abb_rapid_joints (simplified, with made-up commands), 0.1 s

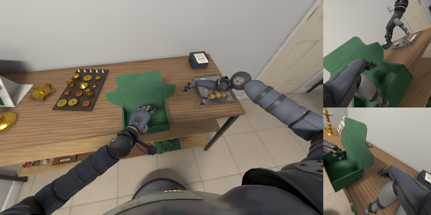R joints 24 60 -34 101 90 -47 -7, 512 -244 939, -8 41 -91, 88 46 13, 96, tips 15 -12 123, 21 106 124, 4 106 126, -13 107 121, -28 101 104. L joints 14 29 -58 124 -14 -53 46, 435 -9 910, 40 -23 -89, -77 44 -47, 96, tips 15 12 123, 21 -104 125, 4 -107 125, -12 -107 122, -28 -104 102. Torso joints 761. Base. Head -10 55. Camera 121 -13 1462, 56 -10 -82, -17 -98 0
T_ROB_R: MoveAbsJ [24.3,59.6,-33.7,100.9,89.9,-46.8,-6.5], v10, fine, tool0;
T_ROB_R: g_MoveTo 96.0;
T_ROB_R: Set_thumb [15.2,-12.3,122.7];
T_ROB_R: Set_index [21.2,106.0,124.1];
T_ROB_R: Set_middle [3.9,106.2,125.7];
T_ROB_R: Set_ring [-12.5,106.6,121.5];
T_ROB_R: Set_little [-27.7,101.3,103.9];
T_ROB_L: MoveAbsJ [13.7,28.9,-57.7,123.6,-13.9,-52.6,45.7], v10, fine, tool0;
T_ROB_L: g_MoveTo 96.0;
T_ROB_L: Set_thumb [15.2,12.1,122.7];
T_ROB_L: Set_index [20.9,-104.1,124.8];
T_ROB_L: Set_middle [3.8,-106.8,125.2];
T_ROB_L: Set_ring [-12.3,-106.9,121.5];
T_ROB_L: Set_little [-28.2,-104.4,102.1];
Set_torso [761.3];
Set_base [0.0,0.0,0.0];
Set_head [-10.0,55.1];

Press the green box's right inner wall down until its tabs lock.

T_ROB_R: MoveAbsJ [24.9,59.3,-33.6,100.2,90.9,-47.9,-10.0], v50, fine, tool0;
T_ROB_R: Set_thumb [15.3,-12.4,122.7];
T_ROB_R: Set_index [21.5,106.4,123.8];
T_ROB_R: Set_middle [3.9,106.4,125.6];
T_ROB_R: Set_ring [-12.4,106.2,121.1];
T_ROB_R: Set_little [-28.5,104.2,101.8];
T_ROB_L: MoveAbsJ [8.7,26.7,-57.6,117.2,-24.8,-46.4,51.6], v300, fine, tool0;
T_ROB_L: Set_thumb [15.3,11.6,123.4];
T_ROB_L: Set_index [21.1,-105.4,123.7];
T_ROB_L: Set_middle [4.0,-107.2,125.3];
T_ROB_L: Set_ring [-12.4,-107.2,121.6];
T_ROB_L: Set_little [-28.2,-104.1,102.0];
Set_base [-0.2,0.0,0.0];
